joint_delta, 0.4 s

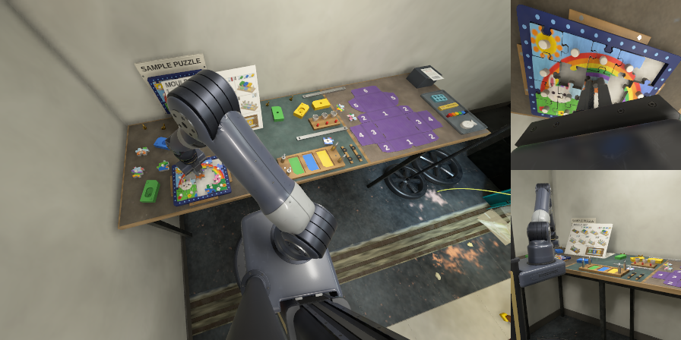R joints -46 53 82 -1 45 7, 414 349 33, -1 -1 -100, 63 -78 0, 10. Torso joints 524. Base. Camera 25 145 732, 46 -7 -88, -15 -99 0

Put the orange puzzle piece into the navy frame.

R499500501498499507516
